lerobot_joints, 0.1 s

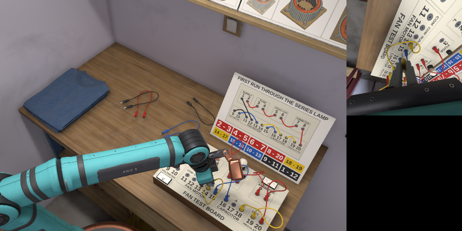R joints 67 -20 114 -4 68 13, 227 -430 162, 6 -31 -95, 98 19 0, 10. Camera -350 -359 1153, 66 6 -75, 9 -100 -1
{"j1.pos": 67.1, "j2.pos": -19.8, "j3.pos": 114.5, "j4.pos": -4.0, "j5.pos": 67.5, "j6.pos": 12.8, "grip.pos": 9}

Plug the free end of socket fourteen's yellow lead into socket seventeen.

{"j1.pos": 73.2, "j2.pos": -21.1, "j3.pos": 116.7, "j4.pos": 2.6, "j5.pos": 59.2, "j6.pos": -5.3, "grip.pos": 0}
